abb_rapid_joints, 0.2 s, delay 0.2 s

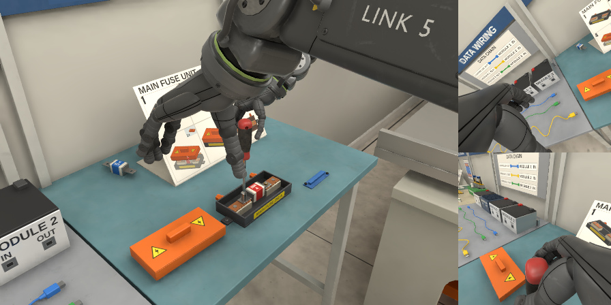R joints 113 26 -145 103 155 8 9, 535 -27 230, -15 59 -79, 98 22 -3, 50, tips 13 8 104, 17 71 105, 3 71 106, -10 71 103, -23 73 92. L joints 38 111 -23 128 95 -60 33, 399 377 425, 0 0 -100, -100 0 0, 81, tips 13 10 103, 18 -89 104, 3 -90 105, -11 -90 102, -24 -88 86. Torso joints 883. Base. Camera 201 678 648, 40 -76 -51, -89 -47 -1
T_ROB_R: MoveAbsJ [112.9,25.8,-145.1,103.5,155.4,8.4,9.0], vmax, fine, tool0;
T_ROB_R: g_MoveTo 49.8;
T_ROB_R: Set_thumb [12.9,8.2,104.3];
T_ROB_R: Set_index [17.4,70.7,105.0];
T_ROB_R: Set_middle [2.8,70.5,105.8];
T_ROB_R: Set_ring [-10.2,70.9,102.5];
T_ROB_R: Set_little [-23.0,73.0,91.9];
T_ROB_L: MoveAbsJ [37.6,111.2,-22.6,128.2,94.6,-60.2,32.6], vmax, fine, tool0;
T_ROB_L: g_MoveTo 80.6;
T_ROB_L: Set_thumb [12.6,10.4,103.3];
T_ROB_L: Set_index [17.7,-89.0,104.3];
T_ROB_L: Set_middle [3.4,-89.5,105.2];
T_ROB_L: Set_ring [-10.6,-90.1,102.1];
T_ROB_L: Set_little [-23.7,-87.9,85.7];
Set_torso [882.9];
Set_base [0.0,0.0,0.0];

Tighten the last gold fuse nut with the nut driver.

T_ROB_R: MoveAbsJ [115.3,19.6,-138.6,94.4,122.3,-20.4,10.0], vmax, fine, tool0;
T_ROB_R: g_MoveTo 50.3;
T_ROB_R: Set_thumb [12.8,7.9,104.7];
T_ROB_R: Set_index [17.3,71.1,105.3];
T_ROB_R: Set_middle [2.8,70.6,105.8];
T_ROB_R: Set_ring [-10.2,71.0,102.6];
T_ROB_L: MoveAbsJ [37.6,111.2,-22.5,128.2,94.7,-60.2,32.6], vmax, fine, tool0;
Set_base [0.0,0.1,0.0];
